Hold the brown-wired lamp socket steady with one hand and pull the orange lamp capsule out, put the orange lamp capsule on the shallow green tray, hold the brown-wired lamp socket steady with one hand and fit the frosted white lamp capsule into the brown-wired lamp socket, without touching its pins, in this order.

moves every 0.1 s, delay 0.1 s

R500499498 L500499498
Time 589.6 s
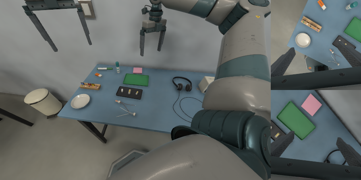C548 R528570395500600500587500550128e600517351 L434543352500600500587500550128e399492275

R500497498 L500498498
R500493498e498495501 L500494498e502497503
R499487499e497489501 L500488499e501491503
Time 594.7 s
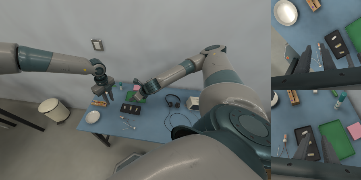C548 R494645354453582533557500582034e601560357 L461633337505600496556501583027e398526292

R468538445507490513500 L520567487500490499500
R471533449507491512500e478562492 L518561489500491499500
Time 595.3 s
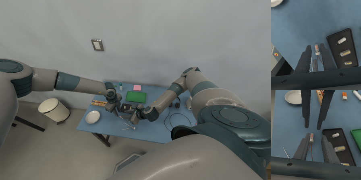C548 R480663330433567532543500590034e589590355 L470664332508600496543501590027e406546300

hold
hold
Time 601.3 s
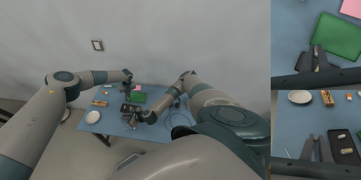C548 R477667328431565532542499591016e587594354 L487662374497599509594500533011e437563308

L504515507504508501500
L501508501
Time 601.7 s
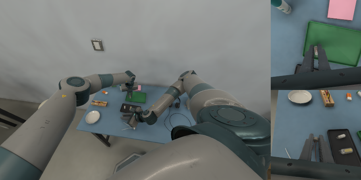C548 R477667328431565532542500591016e587594354 L490667379497599515598500520011e442568307

hold
hold
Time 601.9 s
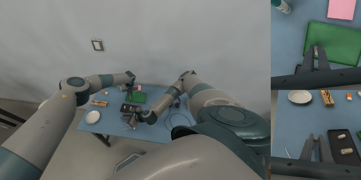C548 R477667328431565532542499591016e587594354 L490668379497599515598500519011e443568307

L499504499
L499508499e503514497
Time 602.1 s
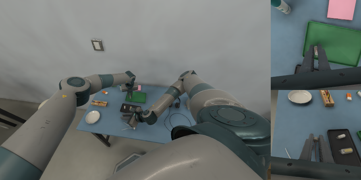C548 R477667328431565532542500591016e587594354 L490668379497599515598500520011e443568307

L499510498e501517496
L499508498e500516496
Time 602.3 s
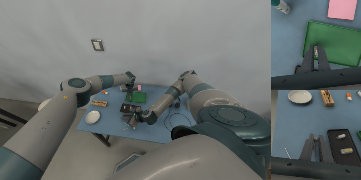C548 R477667328431565532542499591016e587594354 L490670379497599515598500519011e443570307

hold
L499501499500500500510
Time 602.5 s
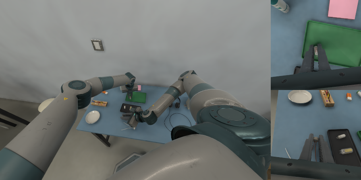C548 R477667328431565532542500591016e587594354 L490671379497599515598500519011e443572307

L500499499500500500507
hold
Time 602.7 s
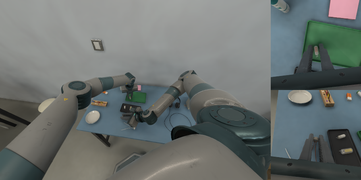C548 R477666328431565532542500591016e587594354 L490671379497599515598500520021e443573306

hold
hold
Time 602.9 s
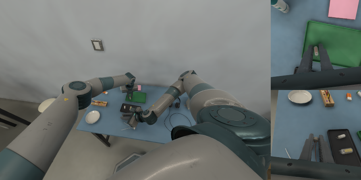C548 R477666328431565532542499591016e587594354 L490671380497599515598500519018e443573306

hold
L499486497
L498474493499501500500
L490470475496505499500
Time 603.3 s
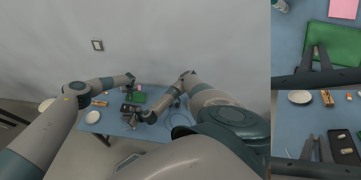C548 R477666328431565532542500591016e587594354 L490671379497599515598500519018e443573306

L482476453492508498500
L474488439489510498500
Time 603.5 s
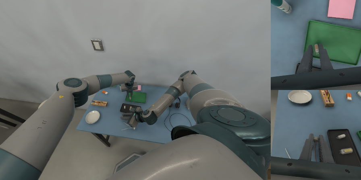C548 R477666328431565532542500591016e587594354 L489665377498599514598500518018e438568307

L474497438489509499500
L480507451490508499500
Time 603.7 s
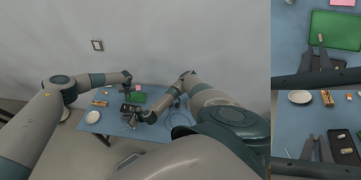C548 R477666328431565532542500591016e587594354 L485662368499600509599499512018e428564306

L487513466492506500500
L494512482
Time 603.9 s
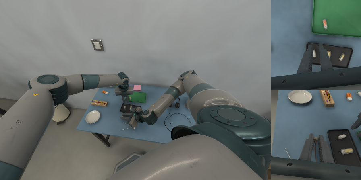C548 R477666329431565532542499591016e587594354 L482663358500600503600500507018e422564305

L498507491497502500500
hold
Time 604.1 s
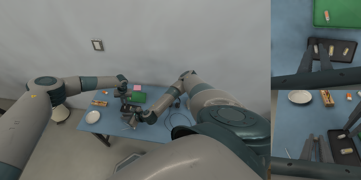C548 R477666329431565532542499591016e587594354 L480665355500600500600500505018e420565304

hold
hold
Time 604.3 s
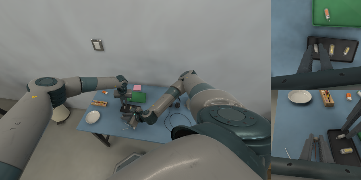C548 R477666328431565532542500591016e587594354 L480666354500600499600500504018e420566304

L499504499
L500508499
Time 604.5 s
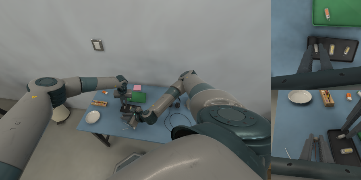C548 R477666328431565532542499591016e587594354 L480666354500600498600500504018e420566304

L500512499
L500511498
